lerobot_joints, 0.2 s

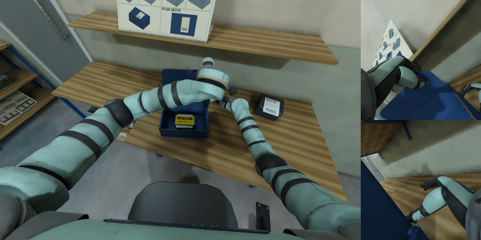R joints 38 17 -8 63 97 -51 21, 624 -86 857, 0 93 -38, 100 0 0, 81, tips 13 -9 103, 18 88 105, 3 90 105. L joints 74 13 -53 98 35 -118 109, 561 -71 1067, 57 0 -82, -82 0 -57, 0, tips 13 -31 105, 19 -43 105, 3 -43 104. Torso joints 249. Base. Head 3 49. Camera 132 3 1363, 56 4 -83, 6 -100 -1
{"right_j1.pos": 38.2, "right_j2.pos": 16.6, "right_j3.pos": -8.5, "right_j4.pos": 63.4, "right_j5.pos": 96.8, "right_j6.pos": -51.2, "right_j7.pos": 21.3, "right_grip.pos": 100, "right_thumb_x.pos": 12.7, "right_thumb_y.pos": -9.5, "right_thumb_z.pos": 103.4, "right_index_x.pos": 17.8, "right_index_y.pos": 87.6, "right_index_z.pos": 104.8, "right_middle_x.pos": 3.4, "right_middle_y.pos": 89.7, "right_middle_z.pos": 105.0, "left_j1.pos": 73.9, "left_j2.pos": 12.7, "left_j3.pos": -53.2, "left_j4.pos": 97.9, "left_j5.pos": 35.0, "left_j6.pos": -118.0, "left_j7.pos": 109.2, "left_grip.pos": 0, "left_thumb_x.pos": 13.1, "left_thumb_y.pos": -30.8, "left_thumb_z.pos": 104.8, "left_index_x.pos": 18.8, "left_index_y.pos": -42.6, "left_index_z.pos": 105.3, "left_middle_x.pos": 3.4, "left_middle_y.pos": -43.2, "left_middle_z.pos": 104.2, "t1.pos": 249.2, "forward.pos": 0.0, "left.pos": 0.0, "turn_left.pos": 0.0, "pan.pos": 3.2, "tilt.pos": 49.0}

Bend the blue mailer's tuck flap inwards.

{"right_j1.pos": 38.2, "right_j2.pos": 16.6, "right_j3.pos": -8.5, "right_j4.pos": 63.5, "right_j5.pos": 96.7, "right_j6.pos": -51.2, "right_j7.pos": 21.3, "right_grip.pos": 100, "right_thumb_x.pos": 12.6, "right_thumb_y.pos": -12.0, "right_thumb_z.pos": 102.4, "right_index_x.pos": 17.8, "right_index_y.pos": 89.2, "right_index_z.pos": 104.6, "right_middle_x.pos": 3.4, "right_middle_y.pos": 89.9, "right_middle_z.pos": 105.0, "left_j1.pos": 72.5, "left_j2.pos": 14.3, "left_j3.pos": -59.1, "left_j4.pos": 100.8, "left_j5.pos": 24.3, "left_j6.pos": -116.2, "left_j7.pos": 112.8, "left_grip.pos": 0, "left_thumb_x.pos": 14.9, "left_thumb_y.pos": -51.5, "left_thumb_z.pos": 95.9, "left_index_x.pos": 16.7, "left_index_y.pos": -31.7, "left_index_z.pos": 100.5, "left_middle_x.pos": 3.7, "left_middle_y.pos": -39.7, "left_middle_z.pos": 102.5, "t1.pos": 249.3, "forward.pos": 0.0, "left.pos": 0.0, "turn_left.pos": 0.0, "pan.pos": 3.2, "tilt.pos": 49.0}
